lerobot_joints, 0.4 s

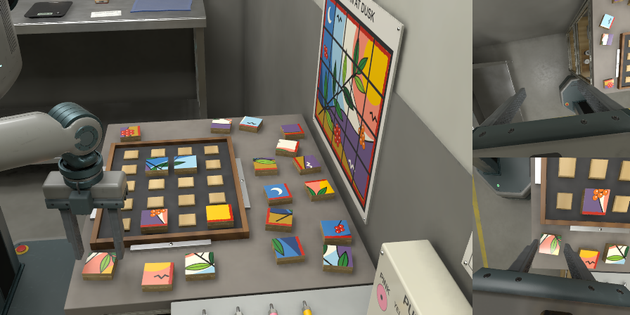R joints 100 90 -112 128 -98 80 134, 380 -488 45, 0 1 -100, 100 -9 0, 64. L joints 101 56 -73 108 -75 113 -124, 526 341 312, 0 0 -100, 0 -100 0, 128. Torso joints 679. Base. Camera 568 -1169 673, 8 84 -54, 100 -10 0
{"right_j1.pos": 99.8, "right_j2.pos": 90.4, "right_j3.pos": -112.2, "right_j4.pos": 128.1, "right_j5.pos": -97.6, "right_j6.pos": 80.1, "right_j7.pos": 133.6, "right_grip.pos": 50, "left_j1.pos": 101.2, "left_j2.pos": 56.5, "left_j3.pos": -73.0, "left_j4.pos": 108.4, "left_j5.pos": -74.8, "left_j6.pos": 112.5, "left_j7.pos": -123.9, "left_grip.pos": 100, "t1.pos": 678.7, "forward.pos": 0.0, "left.pos": 0.0, "turn_left.pos": 0.0}

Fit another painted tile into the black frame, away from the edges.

{"right_j1.pos": 99.5, "right_j2.pos": 91.2, "right_j3.pos": -112.3, "right_j4.pos": 127.9, "right_j5.pos": -97.8, "right_j6.pos": 80.0, "right_j7.pos": 133.2, "right_grip.pos": 50, "left_j1.pos": 101.2, "left_j2.pos": 56.5, "left_j3.pos": -73.0, "left_j4.pos": 108.5, "left_j5.pos": -74.8, "left_j6.pos": 112.6, "left_j7.pos": -123.9, "left_grip.pos": 100, "t1.pos": 678.7, "forward.pos": 0.0, "left.pos": 0.0, "turn_left.pos": 0.0}
